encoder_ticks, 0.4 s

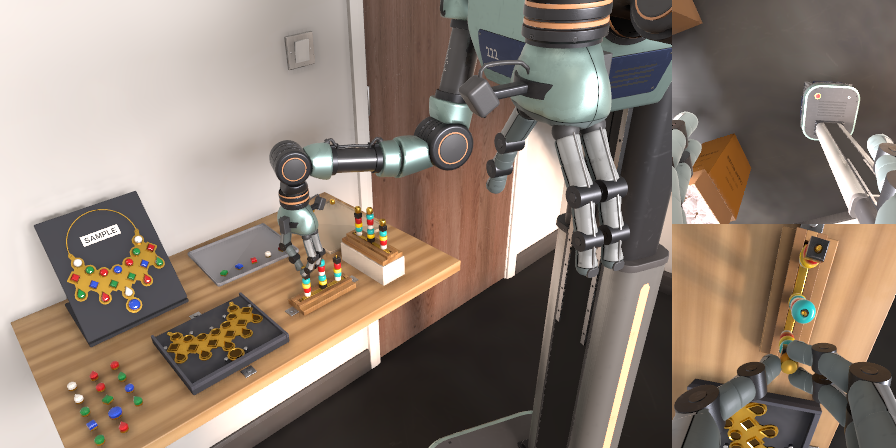R joints 7 -4 92 -4 -99 -127, 460 -212 97, 0 0 -100, -60 80 0, 4, tips 0 -10 145, 12 11 146, -12 11 146. L joints 16 99 129 -73 97 -52, 349 385 495, 0 0 -100, 0 -100 0, 126, tips 0 75 145, 12 -74 147, -12 -74 147. Torso joints 896. Base. Camera 630 745 739, -22 -84 -49, -95 29 -8
2133,1999,3089,1997,924,601,4,0,-10,145,12,11,146,-12,11,146,2233,3177,3510,1220,3153,1460,126,0,75,145,12,-74,147,-12,-74,147,896,0,0,2048

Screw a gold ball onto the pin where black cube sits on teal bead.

2127,2001,3095,2000,925,1210,0,0,-3,142,12,4,144,-12,5,144,2231,3179,3510,1221,3150,1459,126,0,75,145,12,-74,147,-12,-74,147,896,0,0,2048
